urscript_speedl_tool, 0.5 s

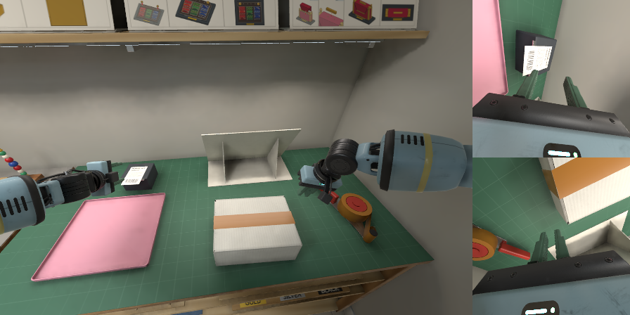R 234 468 395, -16 95 26, -98 -18 6, 15. L -455 465 493, -6 53 85, -5 -85 52, 52. Base. Camera 628, 0 62 78, 100 0 0

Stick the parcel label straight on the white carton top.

speedl(in_tool([0.024, 0.054, -0.016, -0.03, -0.04, -0.73]), a=5) # right
rq_move(221) # right
speedl(in_tool([0.000, 0.000, 0.000, 0.00, 0.00, 0.00]), a=5) # left
rq_move(135) # left
set_base([0.000, 0.000, 0.000])
